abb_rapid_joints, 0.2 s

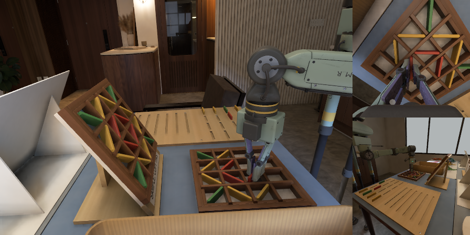R joints -66 94 83 105 85 96 114, 702 116 38, 0 0 -100, 46 -89 0, 6. Torso joints 589. Base. Camera 1001 452 354, -28 -88 -38, -94 33 -5
MoveAbsJ [-66.3,93.8,83.3,105.0,84.7,95.5,113.7], vmax, fine, tool0;
g_MoveTo 6.0;
Set_torso [588.7];
Set_base [0.0,0.0,0.0];

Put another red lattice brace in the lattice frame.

MoveAbsJ [-66.2,93.7,83.3,104.6,84.4,95.7,114.0], vmax, fine, tool0;
g_MoveTo 21.2;
Set_base [0.2,-0.1,0.0];
